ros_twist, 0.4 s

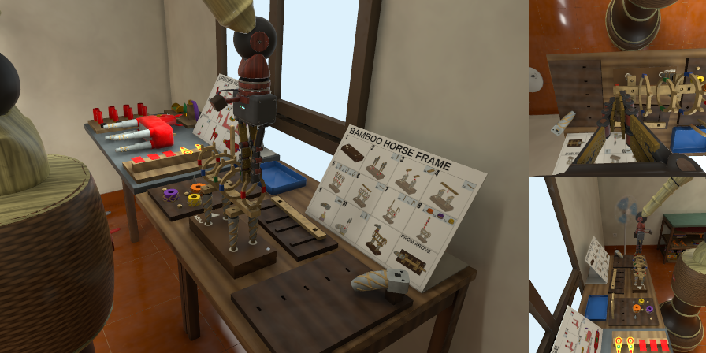R 491 -151 973, -1 0 -100, -5 100 0, 5. Base. Camera 109 -818 1320, 48 77 -42, 86 -52 2

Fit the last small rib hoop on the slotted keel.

twist: {linear: {x: 0.001, y: 0.000, z: -0.008}, angular: {x: 0.00, y: 0.00, z: 0.00}}
gripper: {position: 0.036}
cmd_vel: {linear: {x: 0.000, y: 0.000}, angular: {z: 0.000}}
